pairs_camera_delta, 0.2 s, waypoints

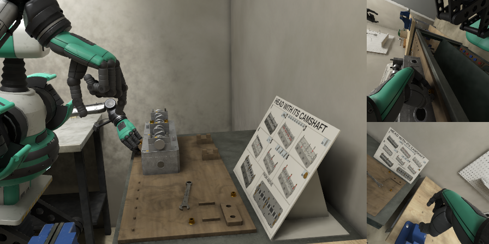R -145 -24 604, 5 97 25, 100 -6 5, 30, tips 15 16 125, 15 78 126, 6 44 74, -10 40 66, -22 39 59. L -186 119 1392, 60 77 24, -11 -21 97, 3, tips 14 -33 125, 16 -59 126, 6 -43 74, -10 -40 66, -21 -39 60. Base. Camera 1341, -5 -97 -26

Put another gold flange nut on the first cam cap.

R: position x=+0 y=+0 z=+0 grip=+1 thumb thumb_x=+0 thumb_y=+0 thumb_z=+0 middle middle_x=+0 middle_y=+0 middle_z=+0 ring ring_x=+0 ring_y=+0 ring_z=+0 little little_x=+0 little_y=+0 little_z=+0 | L: position x=+0 y=+0 z=+0 rotation rx=-0.1 ry=+0.1 rz=+0.0 grip=-3 thumb thumb_x=+1 thumb_y=-5 thumb_z=-1 index index_x=+0 index_y=+3 index_z=+0 middle middle_x=+0 middle_y=+0 middle_z=+0 ring ring_x=+0 ring_y=+0 ring_z=-1 little little_x=+0 little_y=+0 little_z=+0 | base forward=+0 left=+0 turn_left=+0.0
